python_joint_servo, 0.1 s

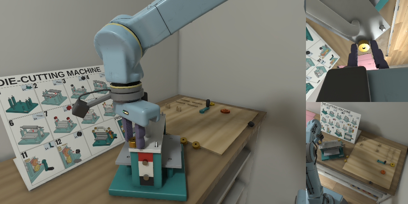R joints -24 24 7 96 -23 72 108, 493 246 145, -1 0 -100, -99 10 1, 30. Torso joints 453. Base. Camera 227 464 336, 64 -70 -32, -75 -66 -3
arm.servo_j([-0.421, 0.415, 0.130, 1.667, -0.403, 1.257, 1.893])
arm.gripper.move(0.030)
torso.move(0.453)
base.move(0.000, 0.000, 0.000)

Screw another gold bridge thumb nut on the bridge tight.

arm.servo_j([-0.360, 0.425, 0.226, 1.658, -0.445, 1.262, 1.475])
